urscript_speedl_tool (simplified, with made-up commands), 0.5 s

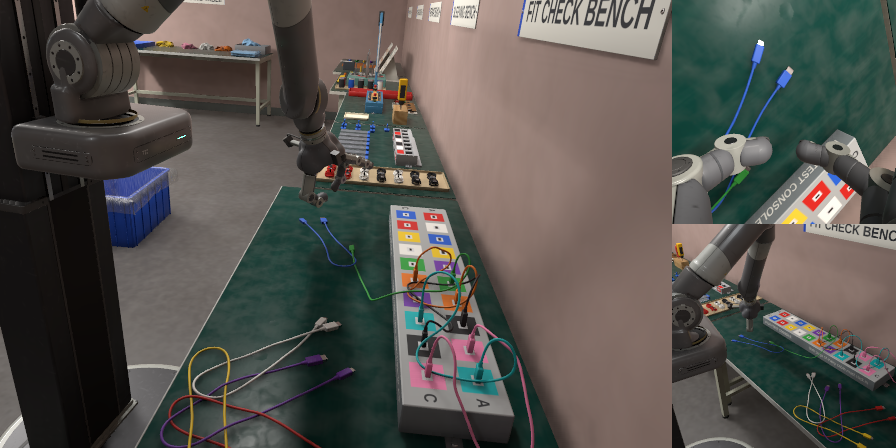R 10 421 1169, 24 89 37, 61 -44 66, 22, tips 0 -23 158, 30 124 158, 0 22 160, -30 125 157. Base. Camera 1280, 2 39 92, 100 -6 0

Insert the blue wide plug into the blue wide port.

speedl(in_tool([0.036, 0.007, 0.079, -0.09, 0.93, 0.80]), a=5)
rq_move(217)
set_thumb([0.000, 0.000, 0.000])
set_index([0.000, 0.000, 0.000])
set_middle([0.000, 0.000, 0.000])
set_ring([0.000, 0.000, 0.000])
set_base([0.000, 0.000, 0.000])
